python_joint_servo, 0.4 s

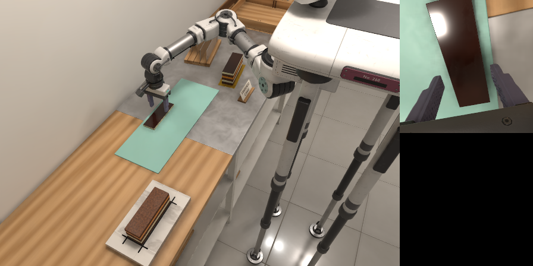R joints 40 99 -95 110 -83 82 -22, 694 122 54, 0 0 -100, 100 3 0, 64. Torso joints 666. Base. Camera 46 905 984, 33 -58 -74, -88 -47 -2
arm.servo_j([0.692, 1.731, -1.655, 1.919, -1.445, 1.438, -0.390])
arm.gripper.move(0.064)
torso.move(0.666)
base.move(0.000, 0.000, 0.000)

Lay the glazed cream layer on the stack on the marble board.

arm.servo_j([0.691, 1.723, -1.667, 1.920, -1.456, 1.429, -0.380])
